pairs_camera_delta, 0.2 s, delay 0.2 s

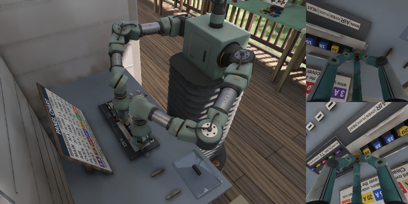R -154 78 1092, 1 72 70, -53 59 -61, 13, tips 0 -14 147, 13 7 147, -13 7 147. L -54 188 976, 0 72 69, 99 11 -11, 13, tips 0 15 147, 13 -7 147, -13 -7 147. Base. Camera 901, -1 -72 -69

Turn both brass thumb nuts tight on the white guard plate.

R: position x=+0 y=+2 z=+3 rotation rx=+0.0 ry=-1.5 rz=-1.4 grip=+1 thumb thumb_x=+0 thumb_y=+0 thumb_z=+0 index index_x=+0 index_y=+0 index_z=+0 middle middle_x=+0 middle_y=+0 middle_z=+0 | L: position x=-1 y=+3 z=+2 rotation rx=+0.0 ry=-1.5 rz=-1.3 grip=-1 thumb thumb_x=+0 thumb_y=+0 thumb_z=+0 index index_x=+0 index_y=+0 index_z=+0 middle middle_x=+0 middle_y=+0 middle_z=+0 | base forward=+0 left=+0 turn_left=+0.0
